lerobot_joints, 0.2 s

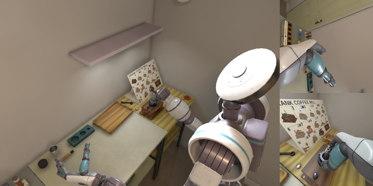R joints 27 11 -5 116 -21 -101 81, 664 -318 920, 36 11 -93, 24 -97 -2, 28, tips 21 24 153, 22 89 155, 9 56 79. L joints 15 20 48 134 49 -66 97, 540 543 1251, 88 -47 11, -47 -80 36, 119, tips 21 14 152, 30 -130 154, 6 -130 154. Torso joints 530. Base. Camera 38 754 2001, 46 -63 -63, -79 -62 4
{"right_j1.pos": 27.1, "right_j2.pos": 11.3, "right_j3.pos": -5.3, "right_j4.pos": 116.0, "right_j5.pos": -20.9, "right_j6.pos": -100.6, "right_j7.pos": 81.0, "right_grip.pos": 24, "right_thumb_x.pos": 21.2, "right_thumb_y.pos": 23.8, "right_thumb_z.pos": 152.9, "right_index_x.pos": 22.0, "right_index_y.pos": 89.2, "right_index_z.pos": 154.9, "right_middle_x.pos": 8.6, "right_middle_y.pos": 55.7, "right_middle_z.pos": 79.1, "left_j1.pos": 15.2, "left_j2.pos": 19.9, "left_j3.pos": 48.0, "left_j4.pos": 133.6, "left_j5.pos": 49.1, "left_j6.pos": -66.3, "left_j7.pos": 97.1, "left_grip.pos": 100, "left_thumb_x.pos": 21.4, "left_thumb_y.pos": 13.5, "left_thumb_z.pos": 151.9, "left_index_x.pos": 29.9, "left_index_y.pos": -129.6, "left_index_z.pos": 153.6, "left_middle_x.pos": 5.8, "left_middle_y.pos": -130.1, "left_middle_z.pos": 154.5, "t1.pos": 529.8, "forward.pos": 0.0, "left.pos": 0.0, "turn_left.pos": 0.0}

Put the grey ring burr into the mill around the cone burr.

{"right_j1.pos": 26.9, "right_j2.pos": 11.3, "right_j3.pos": -5.3, "right_j4.pos": 116.0, "right_j5.pos": -21.0, "right_j6.pos": -100.4, "right_j7.pos": 81.1, "right_grip.pos": 11, "right_thumb_x.pos": 21.3, "right_thumb_y.pos": 35.8, "right_thumb_z.pos": 150.9, "right_index_x.pos": 24.0, "right_index_y.pos": 76.2, "right_index_z.pos": 151.9, "right_middle_x.pos": 8.6, "right_middle_y.pos": 55.7, "right_middle_z.pos": 78.1, "left_j1.pos": 15.2, "left_j2.pos": 19.9, "left_j3.pos": 48.0, "left_j4.pos": 133.6, "left_j5.pos": 49.2, "left_j6.pos": -66.3, "left_j7.pos": 97.0, "left_grip.pos": 100, "left_thumb_x.pos": 21.3, "left_thumb_y.pos": 13.5, "left_thumb_z.pos": 151.9, "left_index_x.pos": 29.9, "left_index_y.pos": -129.5, "left_index_z.pos": 153.6, "left_middle_x.pos": 5.8, "left_middle_y.pos": -130.1, "left_middle_z.pos": 154.5, "t1.pos": 529.9, "forward.pos": 0.0, "left.pos": -0.1, "turn_left.pos": 0.0}
